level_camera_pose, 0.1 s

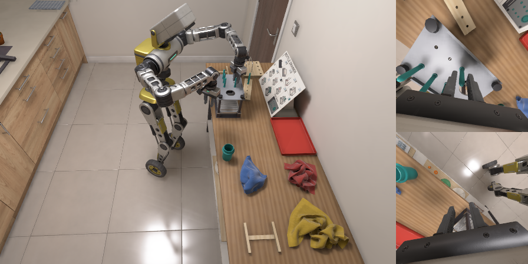R 95 1010 1099, 0 100 0, -83 0 55, 33. L 279 1012 1324, 0 100 0, 52 0 -85, 23. Base. Camera 1238, 2 76 65, 100 -3 0
R524753525500600500417500555033 L570753581500600500552500415023 B500500500

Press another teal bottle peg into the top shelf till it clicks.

L571745582500600500552500414023
